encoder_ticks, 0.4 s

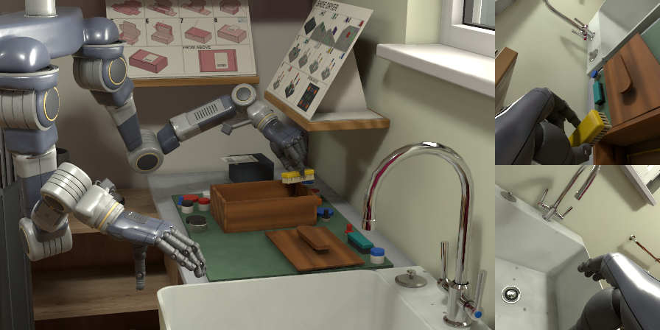R joints -87 12 138 130 36 -83 -47, 384 -327 991, 34 -1 -94, 94 1 34, 96, tips 15 -12 123, 21 106 124, 4 106 125, -13 107 122, -28 104 102. L joints 69 39 -45 87 68 -74 -70, 538 375 993, 42 6 -91, -63 74 -24, 13, tips 15 -27 124, 15 -67 125, 7 -45 62, -10 -43 56, -22 -42 51. Torso joints 646. Base. Camera 721 -1601 1557, -15 95 -27, 99 16 1
1055,2179,3623,3525,2457,1104,1518,96,15,-12,123,21,106,124,4,106,125,-13,107,122,-28,104,102,2834,2490,1531,3037,2819,1209,1256,13,15,-27,124,15,-67,125,7,-45,62,-10,-43,56,-22,-42,51,646,0,0,2048

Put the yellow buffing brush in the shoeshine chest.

1055,2179,3623,3525,2457,1104,1518,96,15,-12,123,21,106,124,4,106,125,-13,107,122,-28,104,102,2828,2550,1549,2926,2962,1086,1059,1,16,-40,120,17,-54,121,7,-45,62,-11,-44,55,-22,-42,51,646,0,0,2048
